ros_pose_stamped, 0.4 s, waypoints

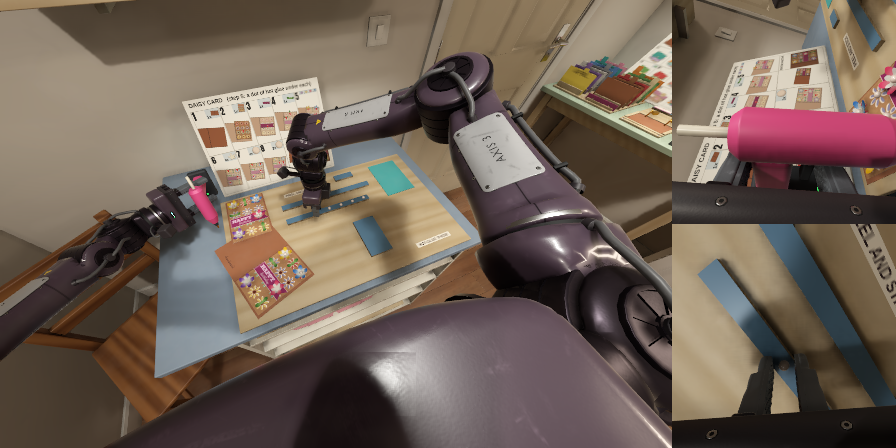R 564 -145 29, 0 -1 -100, 87 -50 1, 19. L 659 136 144, 51 -85 -11, -21 0 -98, 48. Base. Head -23 55. Camera 124 -27 600, 53 -22 -82, -38 -92 0
right_pose: {position: {x: 0.5641, y: -0.1450, z: 0.0292}, orientation: {x: 0.866, y: 0.500, z: -0.002, w: 0.004}}
right_gripper: {position: 0.0190}
left_pose: {position: {x: 0.6593, y: 0.1361, z: 0.1436}, orientation: {x: -0.261, y: 0.697, z: -0.657, w: 0.118}}
left_gripper: {position: 0.0476}
base: {forward: 0.0000, left: 0.0000, turn_left: 0.000}
head: {pan: -0.395, tilt: 0.959}

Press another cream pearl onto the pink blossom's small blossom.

right_pose: {position: {x: 0.5640, y: -0.1448, z: 0.0293}, orientation: {x: 0.866, y: 0.500, z: -0.002, w: 0.004}}
right_gripper: {position: 0.0080}
left_pose: {position: {x: 0.6590, y: 0.1362, z: 0.1441}, orientation: {x: -0.261, y: 0.697, z: -0.657, w: 0.119}}
left_gripper: {position: 0.0470}
base: {forward: 0.0000, left: -0.0001, turn_left: 0.000}
